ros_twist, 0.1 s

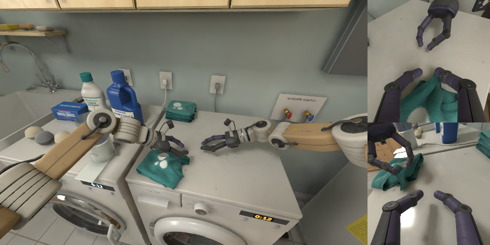R 556 -173 37, 25 87 -43, 90 -37 -22, 19, tips 0 -18 146, 0 18 147. L 523 -75 66, 20 -74 -64, -96 -26 0, 23, tips 0 20 146, 0 -20 147. Base. Head -9 36. Camera 114 -15 492, 80 -12 -59, -15 -99 0

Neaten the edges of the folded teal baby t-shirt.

right_twist: {linear: {x: 0.010, y: -0.001, z: -0.001}, angular: {x: 0.00, y: -0.07, z: 0.00}}
right_gripper: {position: 0.024}
right_thumb: {thumb_x: 0.000, thumb_y: -0.034, thumb_z: 0.000}
right_index: {index_x: 0.000, index_y: 0.026, index_z: 0.002}
left_twist: {linear: {x: -0.034, y: 0.027, z: 0.023}, angular: {x: 0.01, y: 0.01, z: 0.26}}
left_gripper: {position: 0.023}
left_thumb: {thumb_x: 0.000, thumb_y: 0.000, thumb_z: 0.000}
left_index: {index_x: 0.000, index_y: 0.000, index_z: 0.000}
cmd_vel: {linear: {x: 0.000, y: 0.000}, angular: {z: 0.00}}
head: {pan: 0.00, tilt: 0.00}
